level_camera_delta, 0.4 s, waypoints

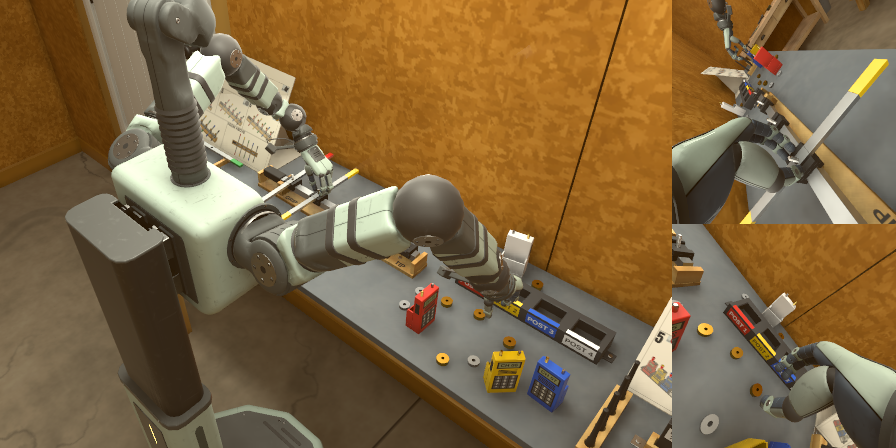R 301 893 790, 0 100 1, 67 -1 74, 33, tips 13 17 104, 20 62 105, 5 62 105, -8 34 55. L -62 950 1258, 3 100 0, -70 2 72, 17, tips 13 -25 104, 20 -54 105, 5 -54 105, -8 -36 46. Base. Camera 1031, -1 65 76, 100 2 0

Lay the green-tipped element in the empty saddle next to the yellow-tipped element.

R500500500500500500499t500500500i500500500m500501500r500500500 L475469521500486500503t500501500i500499500m500498500r500502508 B500500500
